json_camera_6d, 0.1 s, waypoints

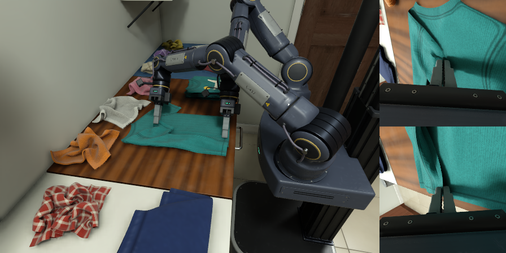R 127 29 825, -10 99 0, 18 2 98, 3. L -129 -22 899, -11 99 -3, 17 5 98, 2. Base. Camera 1349, -3 -80 -61
{"right": {"position": [0.127, 0.029, 0.825], "rotation": [-0.979, -0.102, 0.179, 0.178, 0.017, 0.984], "gripper": 0.003}, "left": {"position": [-0.129, -0.022, 0.899], "rotation": [-0.978, -0.105, 0.177, 0.173, 0.052, 0.984], "gripper": 0.002}, "base": [0.000, 0.000, 0.000]}

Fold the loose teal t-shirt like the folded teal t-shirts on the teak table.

{"right": {"position": [0.127, 0.029, 0.825], "rotation": [-0.979, -0.103, 0.178, 0.177, 0.018, 0.984], "gripper": 0.010}, "left": {"position": [-0.130, -0.021, 0.899], "rotation": [-0.978, -0.106, 0.177, 0.172, 0.053, 0.984], "gripper": 0.012}, "base": [0.001, 0.000, 0.001]}
